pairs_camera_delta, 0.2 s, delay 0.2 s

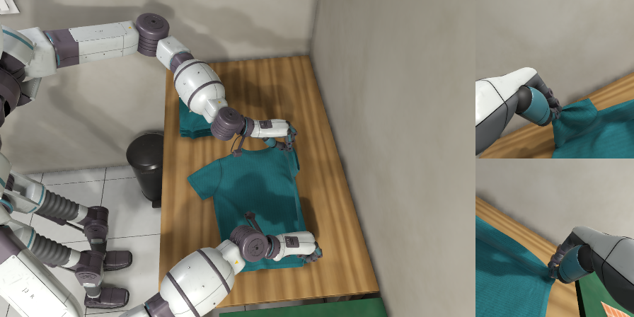R 212 296 1161, 34 53 78, 94 -26 -24, 0, tips 22 49 154, 31 66 155, 6 62 153. L 176 -42 1304, 50 45 74, -85 42 33, 0, tips 20 -50 153, 30 -59 154, 4 -61 153. Base. Camera 1181, -3 -58 -81

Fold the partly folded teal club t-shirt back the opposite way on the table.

R: position x=-16 y=+5 z=+3 rotation rx=+0.6 ry=+6.5 rz=-4.6 thumb thumb_x=+5 thumb_y=+40 thumb_z=-20 index index_x=-2 index_y=-27 index_z=-13 middle middle_x=+1 middle_y=-10 middle_z=-5 | L: position x=-59 y=+20 z=+17 rotation rx=+1.3 ry=+0.6 rz=-6.0 thumb thumb_x=+6 thumb_y=-38 thumb_z=-18 index index_x=-3 index_y=+23 index_z=-12 middle middle_x=+2 middle_y=+11 middle_z=-6 | base forward=+0 left=+0 turn_left=+0.0
